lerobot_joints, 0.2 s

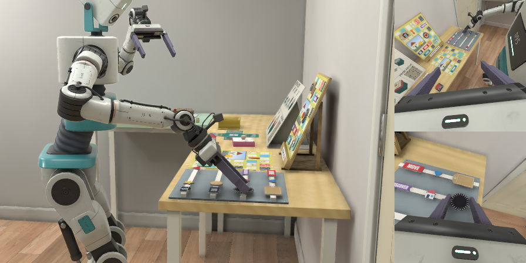R joints -29 70 16 101 52 -39 26, 487 -559 833, 68 -13 -72, -19 -98 0, 59. L joints 66 65 -12 131 -58 88 2, 316 153 1198, 27 -71 -65, -94 -33 -2, 128. Torso joints 353. Base. Camera 110 -1852 1236, 18 97 -18, 98 -18 0
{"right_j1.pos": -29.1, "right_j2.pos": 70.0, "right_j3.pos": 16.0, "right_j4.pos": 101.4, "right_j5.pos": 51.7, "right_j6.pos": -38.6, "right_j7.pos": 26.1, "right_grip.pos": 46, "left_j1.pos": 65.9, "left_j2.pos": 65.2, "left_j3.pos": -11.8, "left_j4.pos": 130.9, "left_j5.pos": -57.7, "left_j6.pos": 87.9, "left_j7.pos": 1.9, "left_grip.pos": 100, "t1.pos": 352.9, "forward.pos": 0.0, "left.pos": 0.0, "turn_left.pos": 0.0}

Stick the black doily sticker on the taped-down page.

{"right_j1.pos": -29.2, "right_j2.pos": 70.1, "right_j3.pos": 16.1, "right_j4.pos": 101.5, "right_j5.pos": 51.7, "right_j6.pos": -38.7, "right_j7.pos": 26.2, "right_grip.pos": 34, "left_j1.pos": 66.0, "left_j2.pos": 65.1, "left_j3.pos": -11.9, "left_j4.pos": 130.9, "left_j5.pos": -57.7, "left_j6.pos": 87.9, "left_j7.pos": 1.9, "left_grip.pos": 100, "t1.pos": 352.8, "forward.pos": -0.1, "left.pos": 0.0, "turn_left.pos": 0.0}
